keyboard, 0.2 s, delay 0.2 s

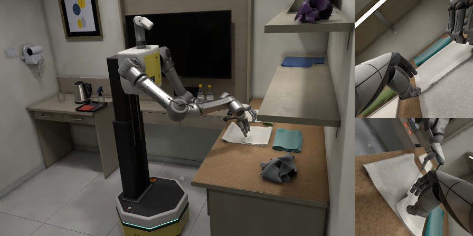R 368 824 1786, 32 95 -6, 17 0 99, 38, tips 14 24 134, 25 78 136, 6 77 135, -11 78 131. L 441 829 1987, 37 91 -19, -81 42 41, 38, tips 14 -23 134, 24 -78 135, 6 -78 135, -12 -78 132. Base. Camera 887, -2 36 93, 100 7 0

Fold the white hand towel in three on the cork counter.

R> a5 r6 w1 e3 j1 L> a5 r6 w1 i1 j1
